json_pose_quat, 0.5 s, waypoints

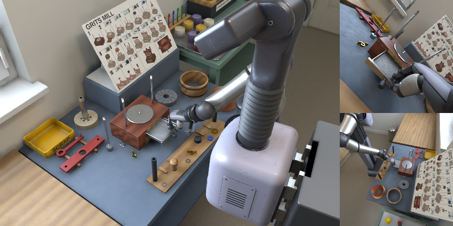R 393 -343 825, 16 1 -99, 97 -18 16, 2, tips 12 32 104, 20 46 106, 5 47 105, -9 36 47. Base. Camera -7 499 1795, 32 -65 -69, -90 -44 -1
{"arm": {"position": [0.393, -0.343, 0.825], "rotation": [0.048, 0.764, 0.640, 0.065], "gripper": 0.002, "thumb": [0.012, 0.032, 0.104], "index": [0.020, 0.046, 0.106], "middle": [0.005, 0.047, 0.105], "ring": [-0.009, 0.036, 0.047]}, "base": [0.000, 0.000, 0.000]}

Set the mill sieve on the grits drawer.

{"arm": {"position": [0.409, -0.346, 0.825], "rotation": [0.048, 0.765, 0.639, 0.065], "gripper": 0.007, "thumb": [0.013, 0.028, 0.104], "index": [0.020, 0.049, 0.106], "middle": [0.005, 0.050, 0.105]}}
